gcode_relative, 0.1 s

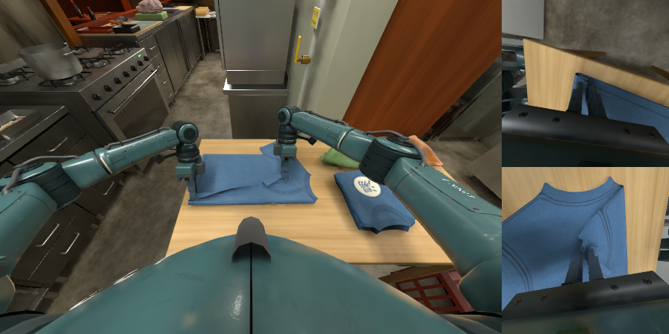R 503 -124 829, -43 0 -90, -90 1 43, 11. L 417 195 830, -43 1 -90, 90 0 -43, 11. Base. Head 0 49. Camera 107 0 1318, 66 0 -75, 0 -100 0

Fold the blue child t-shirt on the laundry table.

T1 G91 G1 X2.3 Y0.0 Z0.3 A0.0 B0.0 C0.0 S18.2
T2 G91 G1 X2.3 Y0.0 Z0.3 A0.0 B0.0 C0.0 S18.4
